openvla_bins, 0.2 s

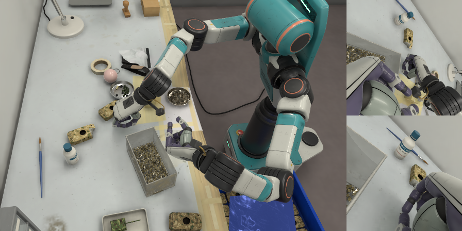R -171 41 1030, -13 61 78, -94 17 -28, 0, tips 17 40 104, 20 52 102, 7 33 76, -8 29 69, -17 31 61. L 7 25 822, -11 -77 63, 75 -48 -45, 0, tips 19 -32 122, 21 -62 123, 6 -28 83, -8 -25 78, -19 -28 75. Camera 1636, 8 -60 -79

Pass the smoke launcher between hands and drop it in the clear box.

130 123 121 123 107 139 1 128 128 128 128 128 128 128 128 128 128 128 128 128 128 128 128 128 128 128 128 128 0 128 128 128 128 128 128 128 128 128 128 128 128 128 128 128
